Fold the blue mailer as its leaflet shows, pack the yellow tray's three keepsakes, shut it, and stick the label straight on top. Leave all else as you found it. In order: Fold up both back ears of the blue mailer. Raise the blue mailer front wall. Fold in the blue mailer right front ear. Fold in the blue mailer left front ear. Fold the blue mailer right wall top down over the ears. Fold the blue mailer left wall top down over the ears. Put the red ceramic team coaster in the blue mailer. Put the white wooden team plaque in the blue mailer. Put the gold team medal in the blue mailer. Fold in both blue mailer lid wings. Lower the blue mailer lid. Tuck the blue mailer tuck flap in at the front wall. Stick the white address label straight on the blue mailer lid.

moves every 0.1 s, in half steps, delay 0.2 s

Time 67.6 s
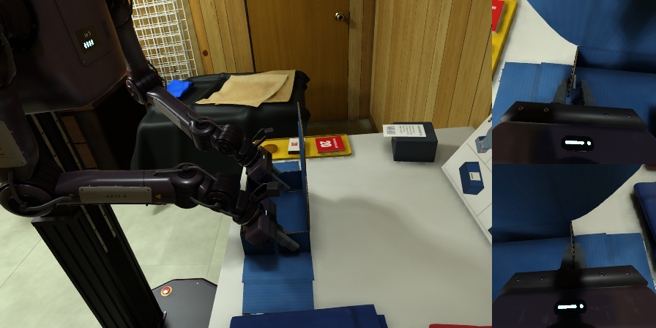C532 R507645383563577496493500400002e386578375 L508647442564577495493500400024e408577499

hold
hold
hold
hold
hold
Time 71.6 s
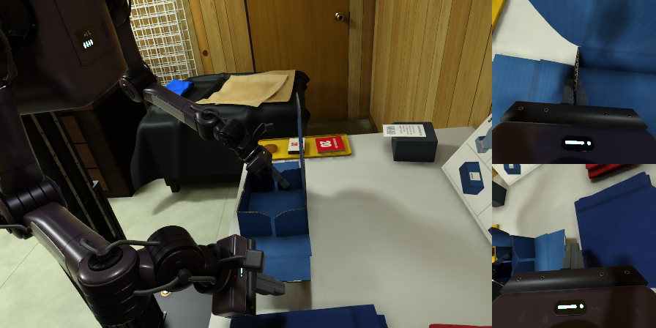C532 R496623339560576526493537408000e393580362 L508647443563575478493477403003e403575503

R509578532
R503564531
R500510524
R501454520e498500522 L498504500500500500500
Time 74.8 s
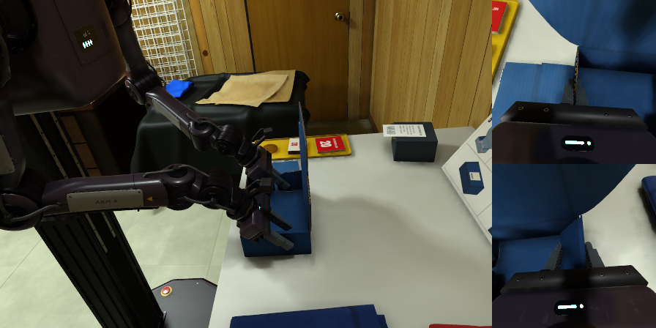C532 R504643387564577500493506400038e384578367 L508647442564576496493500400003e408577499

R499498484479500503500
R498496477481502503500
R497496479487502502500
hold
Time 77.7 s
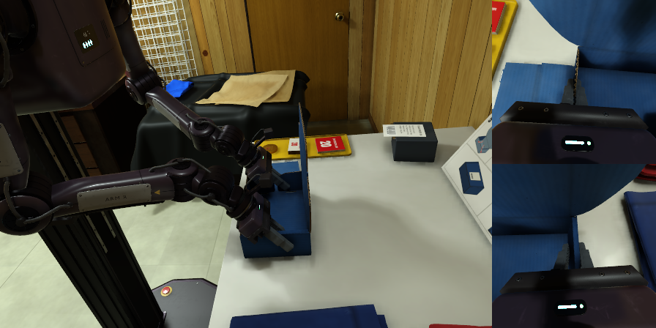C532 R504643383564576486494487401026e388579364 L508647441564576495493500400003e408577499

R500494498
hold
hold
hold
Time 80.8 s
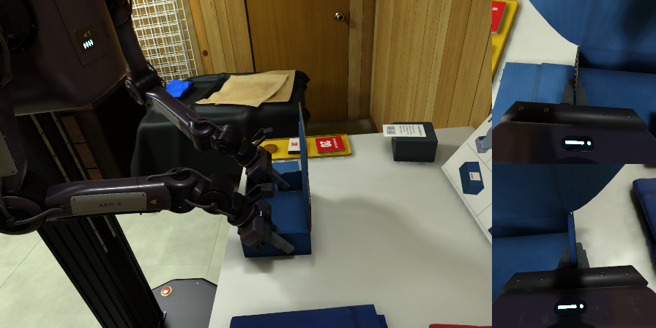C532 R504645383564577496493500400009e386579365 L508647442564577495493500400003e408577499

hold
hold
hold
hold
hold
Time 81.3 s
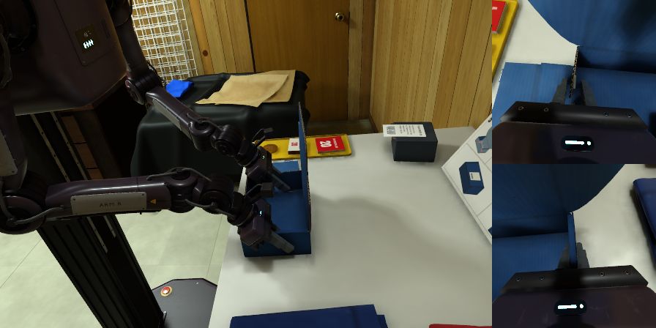C532 R504645383564577496493500400009e385579365 L508647442564577495493500400036e408577499

L492498501
L469470503
L444436505
L434420505
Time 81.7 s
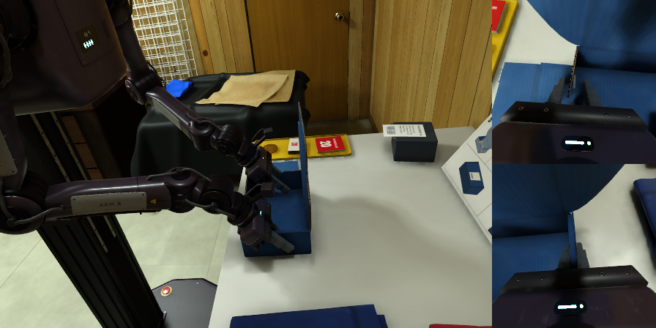C532 R504645383564577496493500400009e385579365 L508647442564577495493500400036e408577499

R496498497502500498500 L436422509500500500464e474476546
R499500496513500498500 L458432521495500503500
R501500494523500498500 L483442538491500505500
R499500494527500498500 L510456550487500506500
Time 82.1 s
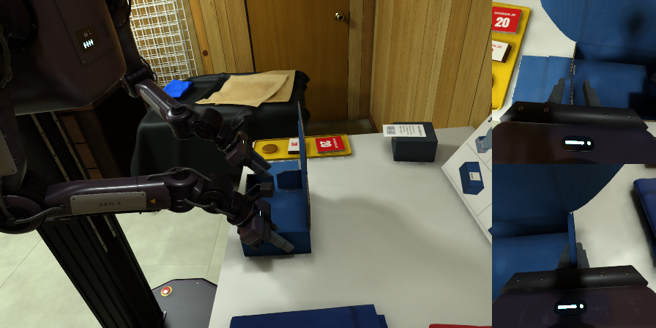C532 R504645383564577496493501400009e385578365 L494632443564577495493499400036e400572509

R497500493525498498500 L527466557485502508500
R499498496519498497500 L530472562483502507500
R498498498 L529476566483500507500e491492507
L529482570482502509500e515492519
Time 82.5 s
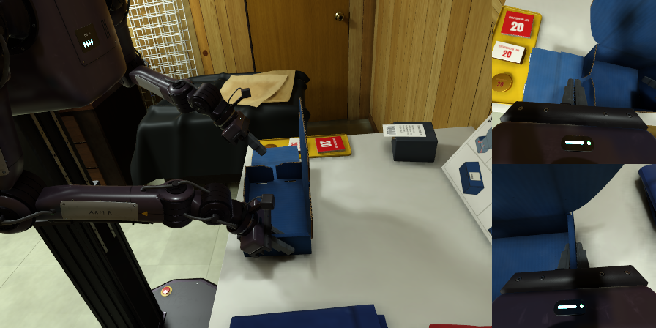C532 R504645382565576510493519402009e383578365 L496622454560579487492490401000e392566516

L527498580481502507500e517490521
L524516585479500505500
L522522587479500503500
L522518583479500503500
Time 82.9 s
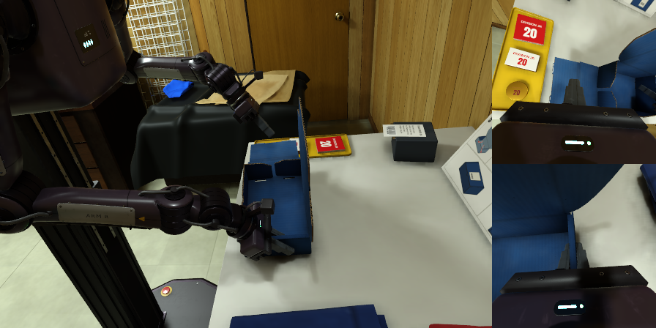C532 R504645382565575513494522403009e382578365 L502618470556579476493475403000e392564519

L514510551
L504502515
L498498498
L497498495500500498500
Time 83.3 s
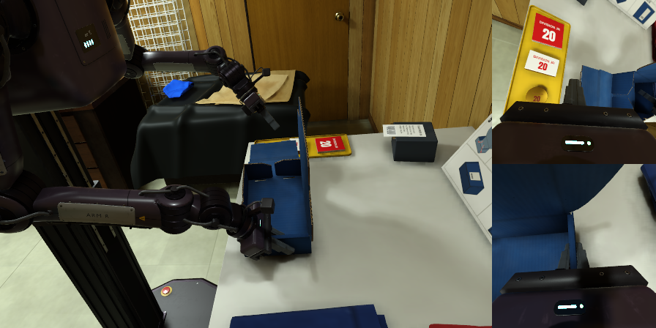C532 R504645382565575513494522403009e382578365 L507623487555576465494462408000e395562523

hold
hold
hold
hold
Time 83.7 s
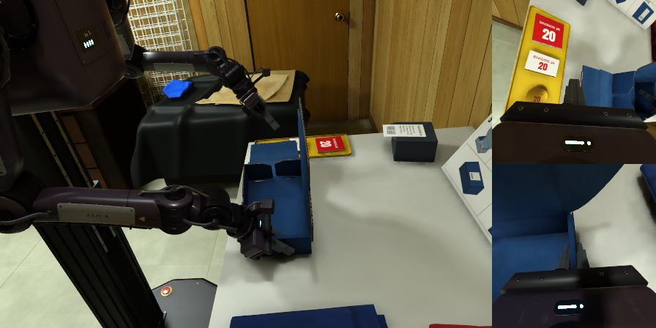C532 R504645382565575513494522403009e382578365 L507623487555576465494462408000e394562523

R498498498
L499500496
R498498498
hold
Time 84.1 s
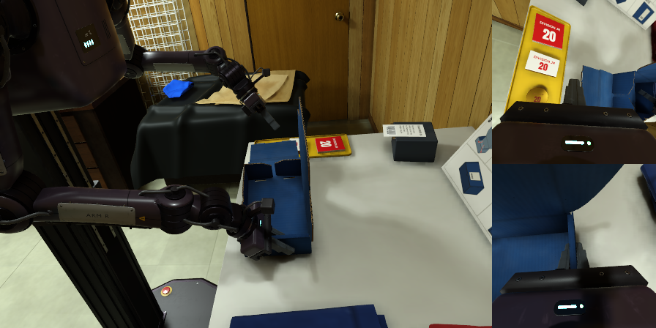C532 R504645382565575513494522403009e382578365 L507623487555576465494462408000e394562523

hold
L505536485500502500500
L512572467
L506580463
L499562467502500500500
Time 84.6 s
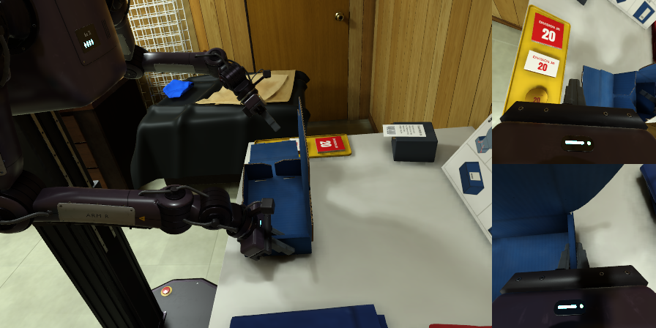C532 R504645382565575513494522403009e382578365 L508626485555576465493462408000e395563522

L494508475
L493454481
R496498499498500500500 L494438479
R498498500494500501500 L495446471
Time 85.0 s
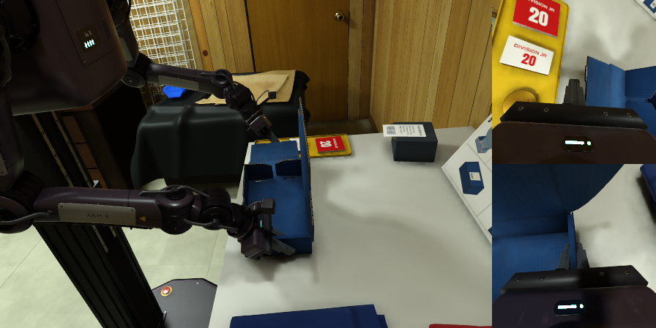C532 R504645382565575513494522403009e382578365 L509638478554576465493463408000e398568517

R500498502488500500500 L496460463
R499498504484500501500 L497474459500500500540
R497500504482500501500 L496484453500500500540
R499498504482500501500 L495490448500500500540
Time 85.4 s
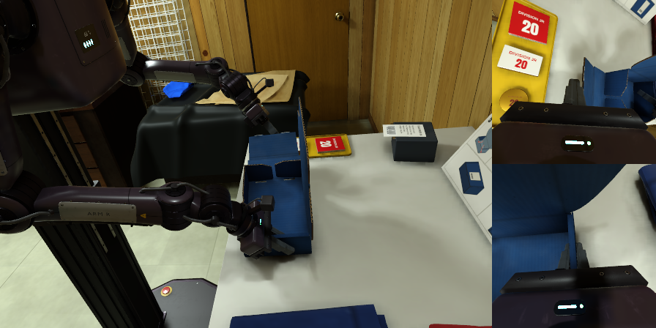C532 R504645382565575509493517402009e383578364 L508626473555576465493463407000e397567517

R499498504484500501500 L495494446500500498540
R497500504488500500500 L493498444500500500540
R498500502494500501500 L494494442500500500540
R498498502498500500500 L494490442
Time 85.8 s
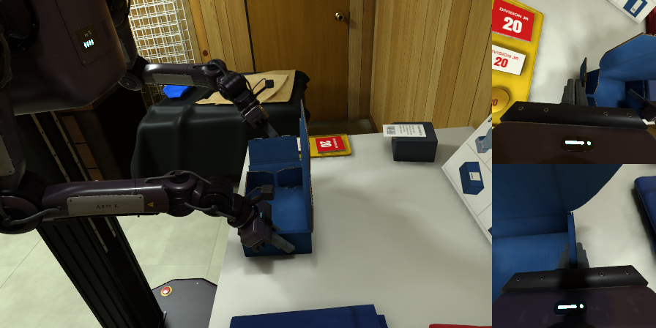C532 R504645383564577498493503400009e385578364 L508624462555576465493463407010e397569513

L494490442
R498498500 L493496444
L493504456
L495514469
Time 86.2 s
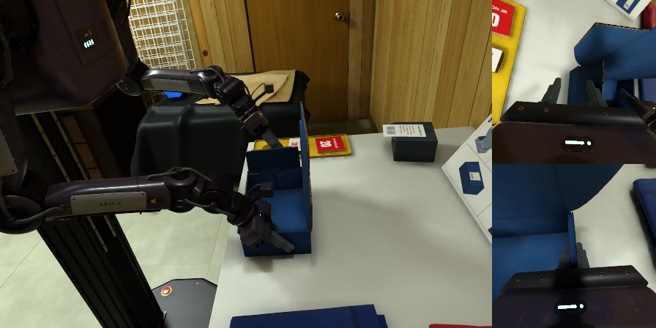C532 R504645384564577496493500400009e385578365 L507623450555576465493463407050e398572508

L496524475
L495532479
R500498502 L499532484498500498500
L500528488499500496500
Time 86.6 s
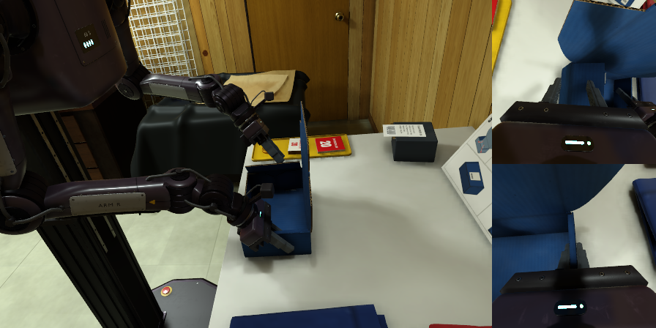C532 R504645383564577496493500400009e385578364 L506626442555576466493463407050e399574505

L502528490503498496500
L502530490509498495496
L503530494517498495500
L505530497523500494493
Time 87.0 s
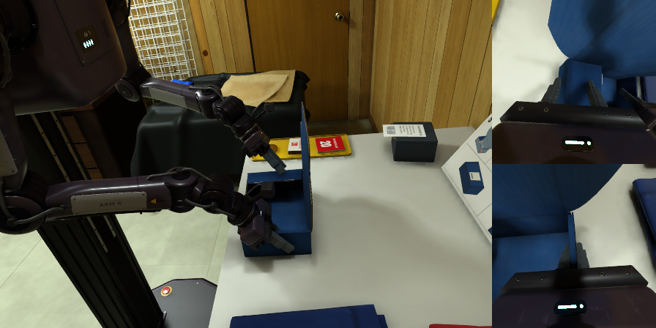C532 R504645383564577495493500400009e386578365 L506632439557575466493463407051e399575503

L504530499528500493500
L502530498532498493500
L501534496531498495497
L501528496531500495482
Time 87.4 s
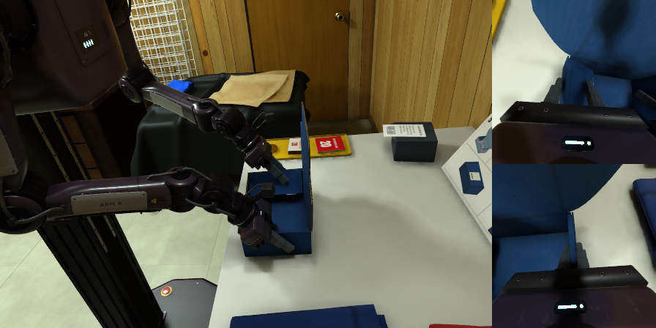C532 R504645383564577495493500400009e386578365 L508638438561577479492480402045e403576502

L499516506527500496500
L498504510521502497500
L499498518520502499500
L500496522518500499500
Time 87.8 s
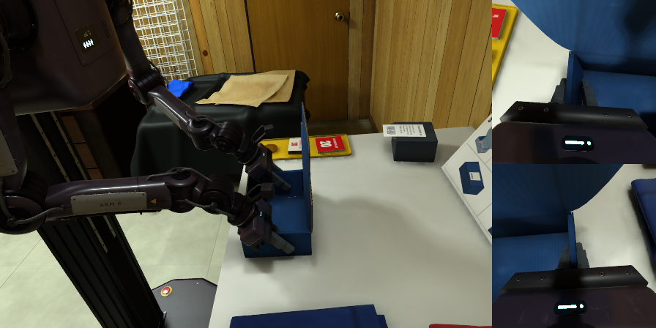C532 R504645383564577495492500400009e386579364 L509643439564577498493503400028e411577499

L499496518513498498500
hold
L501500508506498501493
L503500509504498501490
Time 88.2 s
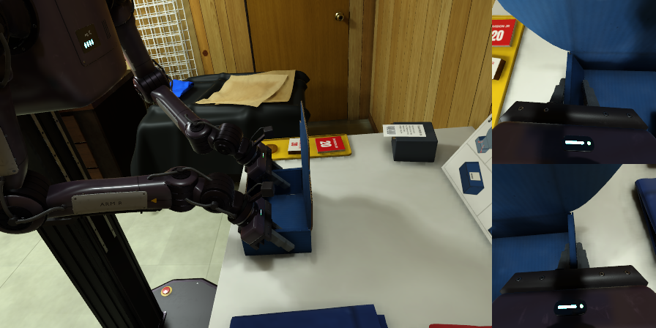C532 R504645384564577496493501400009e386579365 L508643442565576505492513401031e414577499

hold
hold
L500502510508498499490
L500502510508498499490
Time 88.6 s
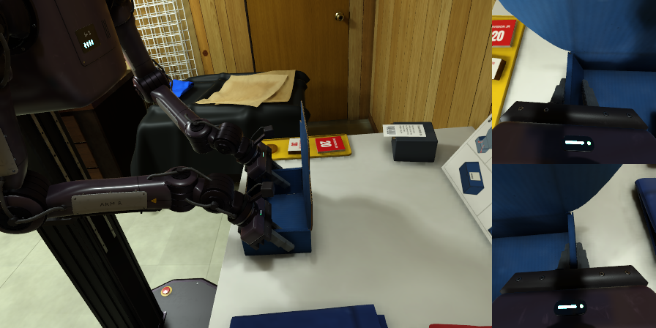C532 R504645384564577496493501400009e386578365 L508643442565576504491512401027e413577499

L500502510508496499490
hold
hold
hold
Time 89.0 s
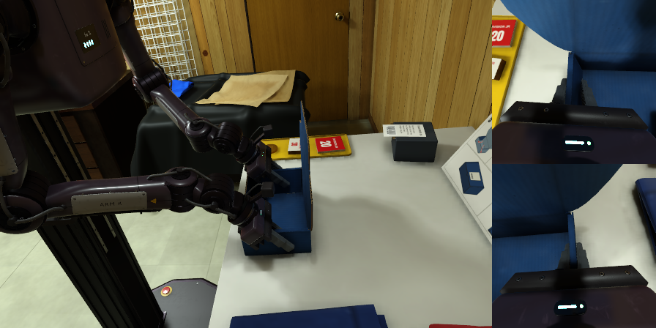C532 R504645384564577497494501400009e386578365 L508642442565576504491512401025e413577500

L503502509
L503500509
hold
hold
L501500508506498499490
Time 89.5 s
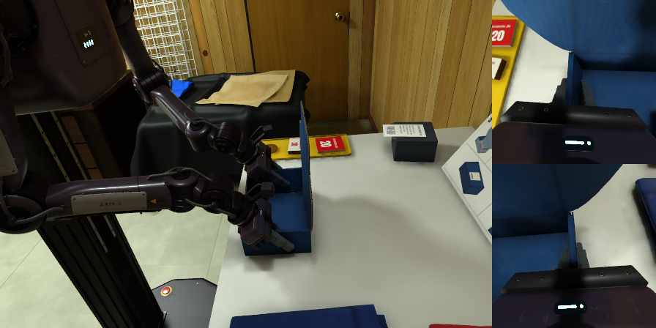C532 R504645384564577497493501400009e386578365 L508642442565576504491513401025e413577500

hold
hold
hold
L501502508508496499490
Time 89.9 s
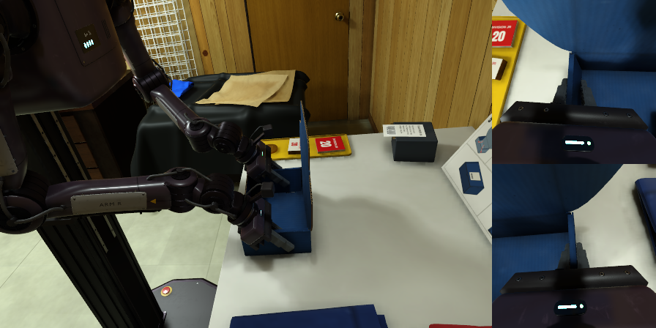C532 R504645384564577497493501400009e385578365 L508642442565576504491513401023e413577500

L501502506508496499490
L501502506506498501490
hold
L501504506508498499491
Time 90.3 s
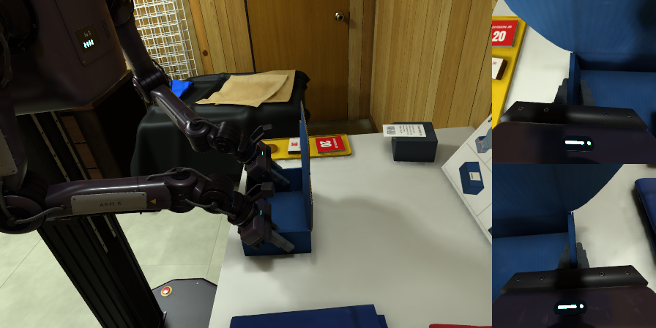C532 R504645384564577496493501400009e385578365 L508642442565576504492513401021e413577500

L501502506508498499491
L501502504506498501491
L501502504506498501492
L500500502506498499493
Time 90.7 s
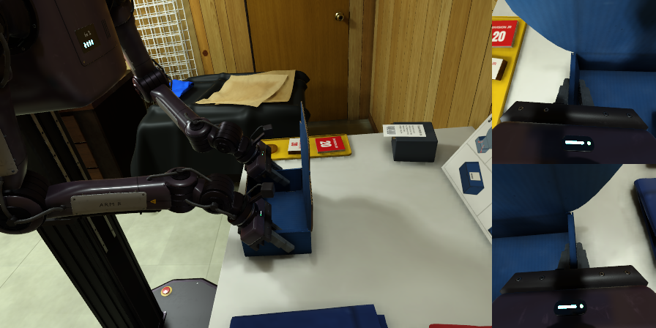C532 R504645384564577496493501400009e386578365 L508642442565576504491513401016e413576500

L500500502506498499493
L500500502504498501493
hold
L499500504506498499500
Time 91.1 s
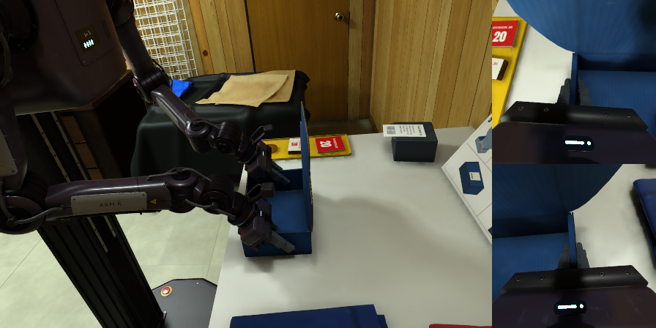C532 R504645383564577496493500400009e386578364 L509642443565576505492514401013e414577500

hold
hold
L500506502506498499506
L500510502
L500512502
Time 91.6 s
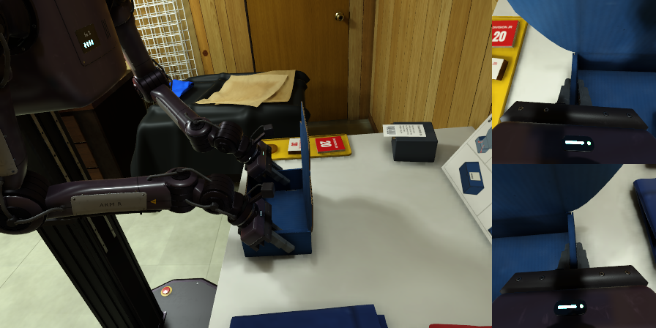C532 R504645383564577496493500400009e386578364 L509642442565576505492513401013e414577500

L500516502
L500520502504498501506e511502496
L500524502
L497524504504500501506
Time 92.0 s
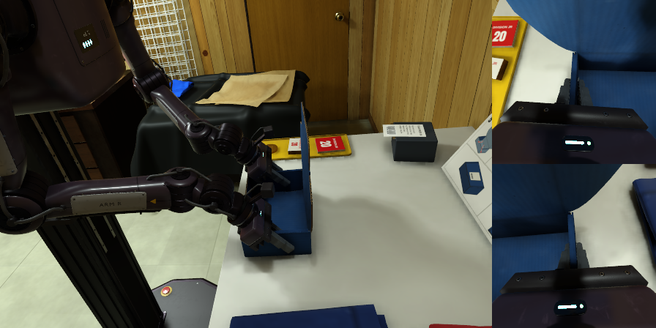C532 R504645383564577495493500400009e386578365 L509643442565576506492514401015e414577499

L497522504
L497520504504500503506
hold
hold
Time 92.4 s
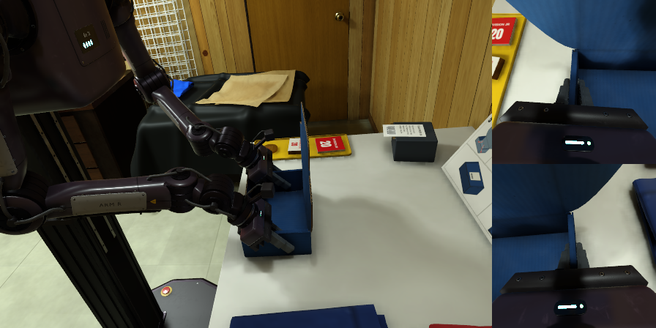C532 R504645383564577496493500400009e386579365 L509646443565576506492514401016e415577499

hold
L500500500500500500500
hold
hold
hold
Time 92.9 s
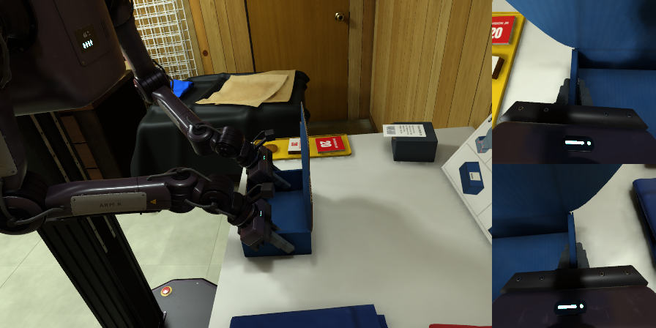C532 R504645383564577496493500400009e386579365 L509646443564577505492514401016e415577499

hold
L498498500500500500500
hold
hold
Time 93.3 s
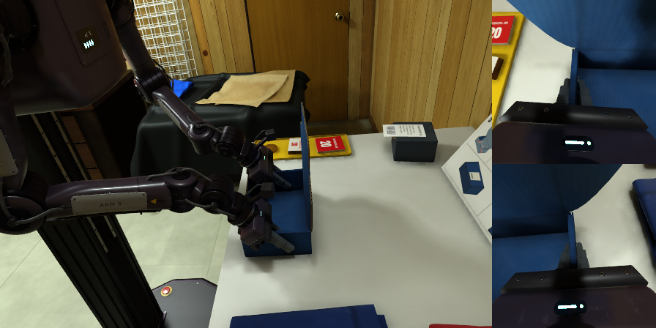C532 R504645383564577495493500400009e385579365 L509646443564576505492513401015e415577499

hold
R498498500500498500523 L498498500502500498517
hold
hold
hold
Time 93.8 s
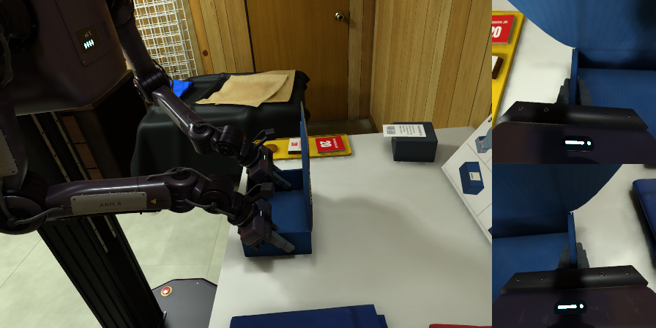C532 R504645383564577496493500400009e385579364 L509646443564577505492513401015e414577499

hold
L500500500500500500500
hold
R500498500 L498502500496498499500
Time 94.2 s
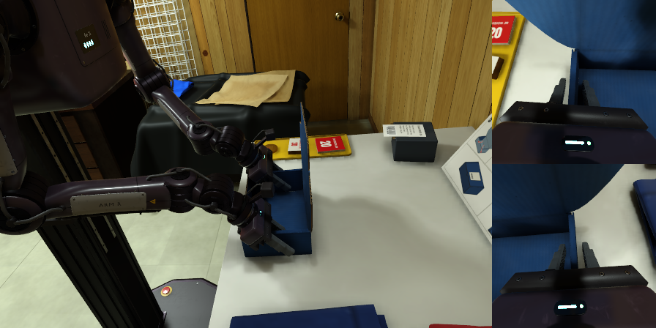C532 R504645383564577496493500400032e385579364 L509645443564576505492513401032e415577499

L496504499490498500500
L494500497484500501500
R496494499 L492490497482500501500
R475470502 L473466502486500500500
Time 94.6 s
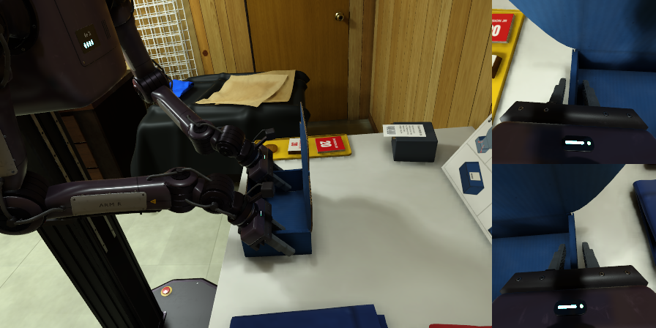C532 R504645383564577496493500400032e386579364 L509646442564577503493510401032e413577499

R451444504 L453440504
R438430506 L440428504
R441430502500500500528 L442430506500500500540
R465436482499500496500 L480456525502500514540
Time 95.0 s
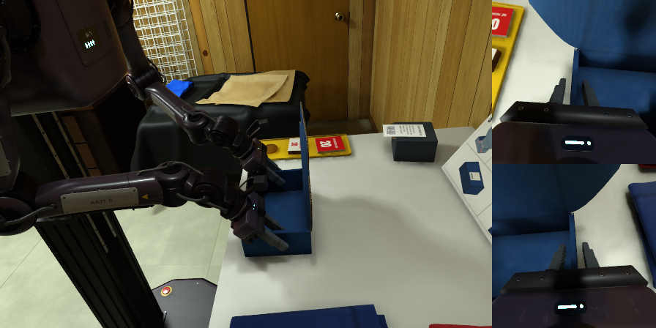C532 R499639384564577496493500400032e380577363 L504639442563577495493500400032e406575505

R493442458499500492500 L524482547503500529540
R511448447499500492500 L546492563504500535540
R523454439500496488500 L548494575504500535540
R530462434501490482500 L543498582504500533540
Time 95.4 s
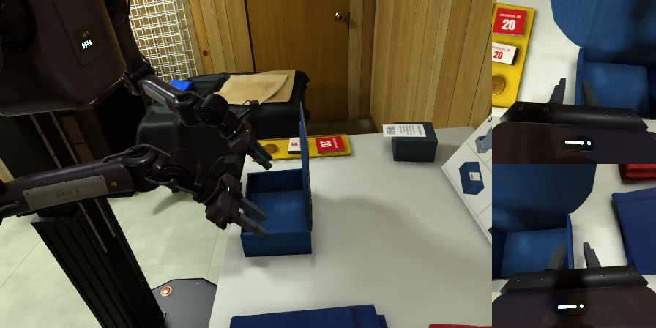C532 R491624380566575496494500400043e370573358 L499629448555583495492500400032e402573508

R544476430500482476500 L546502589502500523540
R561490429501476472500 L555508595501500508530
R567496428503472472500 L572516589
R564498432503474472500 L588522580
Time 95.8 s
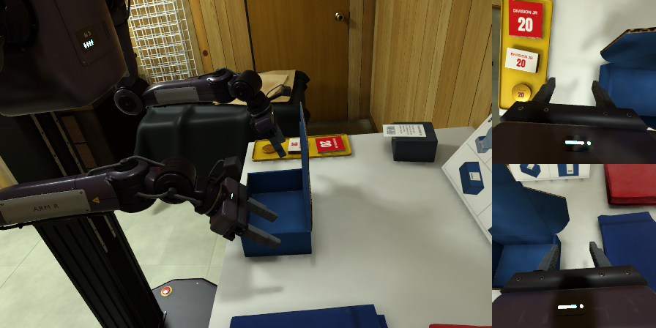C532 R499616366576565501501500400060e369571350 L510628466534594497492500400072e403580485

R542498456501484482500 L596524569
L596524565
R498496500500498498500 L592520564
L583518559
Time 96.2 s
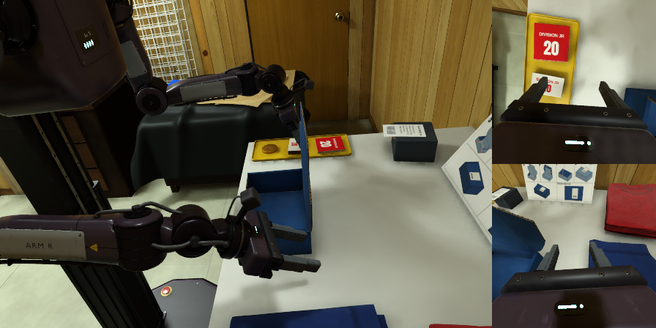C532 R512616352585551516519500402060e377571339 L528634483533594497492500400102e421579483

L558512542
L527504521
L507498507
hold
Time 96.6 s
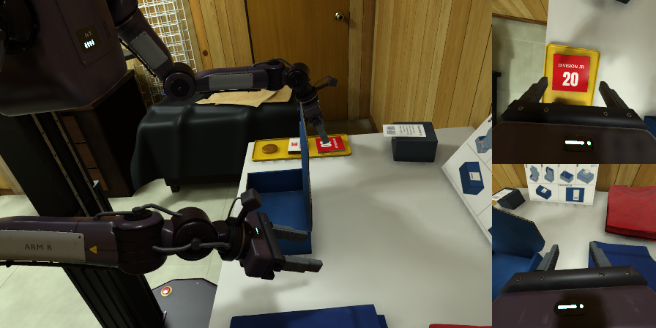C532 R512616352585550517519500402060e377571338 L546638495533594497492499400102e439573488

L498498502
hold
hold
hold
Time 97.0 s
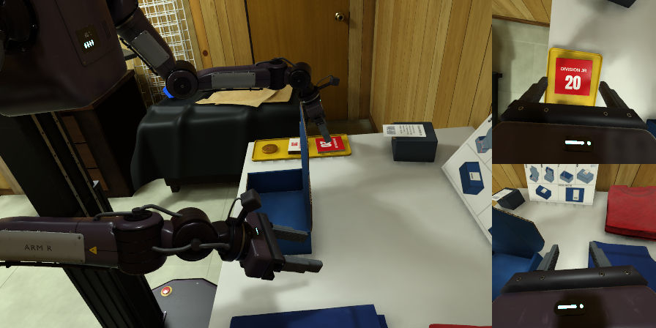C532 R512616352585550517519500402060e377571338 L547638496534594497492500400102e440573488

hold
L498498502
hold
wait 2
L504522501
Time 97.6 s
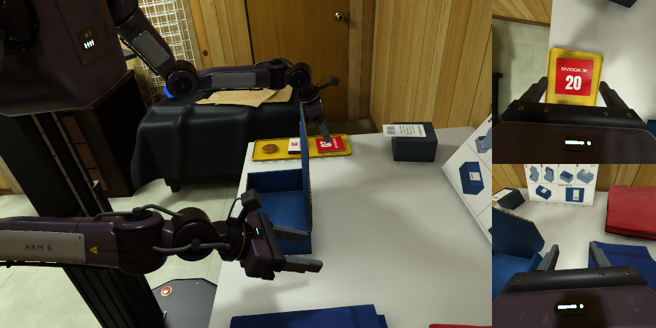C532 R512616352585550517519500402060e377571338 L547639496534594498493500400102e440573489

L510544504
L510540504
L506526501
L502518498
